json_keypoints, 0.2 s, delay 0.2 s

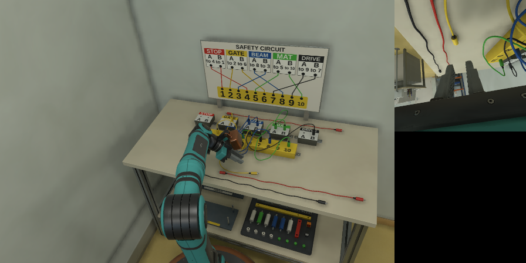R 487 -19 99, 19 -72 -67, 97 25 1, 21. Base. Camera -440 -353 1150, 66 38 -66, 39 -91 -14
{"arm": {"points": [463.7, 66.4, 179.7, 467.3, -24.7, 99.1, 506.5, -14.3, 99.3]}, "base": [0.0, 0.0, 0.000]}

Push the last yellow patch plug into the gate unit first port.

{"arm": {"points": [467.3, 69.5, 137.2, 466.1, -24.2, 59.6, 505.8, -16.0, 59.6]}, "base": [0.1, 0.1, 0.000]}
